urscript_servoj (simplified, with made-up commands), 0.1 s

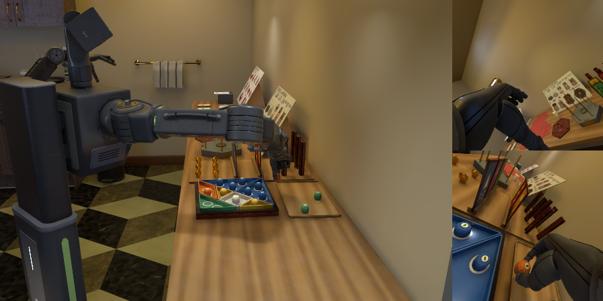R joints 99 66 -120 94 83 -29 12, 571 -342 77, 5 1 -100, 94 34 5, 13, tips 13 21 104, 13 54 105, 5 38 53, -8 35 48, -18 35 43. L joints 141 114 -98 119 107 -58 -11, 397 430 397, 61 -22 -76, -72 26 -64, 81, tips 13 10 103, 18 -89 104, 3 -90 105, -11 -90 102, -24 -88 86. Torso joints 684. Base. Camera -541 -1108 606, 70 64 -31, 67 -74 0
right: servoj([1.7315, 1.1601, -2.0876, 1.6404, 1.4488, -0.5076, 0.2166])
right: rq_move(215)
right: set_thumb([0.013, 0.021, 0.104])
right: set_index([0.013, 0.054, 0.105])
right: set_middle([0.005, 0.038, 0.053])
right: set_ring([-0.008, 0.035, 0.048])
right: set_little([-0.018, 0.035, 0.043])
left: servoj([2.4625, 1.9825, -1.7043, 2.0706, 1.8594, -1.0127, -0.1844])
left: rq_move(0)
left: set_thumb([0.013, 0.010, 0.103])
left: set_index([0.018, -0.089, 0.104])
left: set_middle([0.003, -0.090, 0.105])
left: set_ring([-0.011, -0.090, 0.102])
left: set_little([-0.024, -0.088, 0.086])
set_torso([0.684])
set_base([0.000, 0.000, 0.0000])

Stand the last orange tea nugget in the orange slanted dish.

right: servoj([1.7191, 1.2268, -2.0624, 1.8619, 1.5677, -0.5220, -0.0742])
right: rq_move(255)
right: set_thumb([0.014, 0.031, 0.102])
right: set_index([0.015, 0.045, 0.103])
right: set_ring([-0.009, 0.036, 0.047])
left: servoj([2.4622, 1.9822, -1.7048, 2.0705, 1.8585, -1.0121, -0.1842])
set_base([0.000, 0.000, -0.0002])
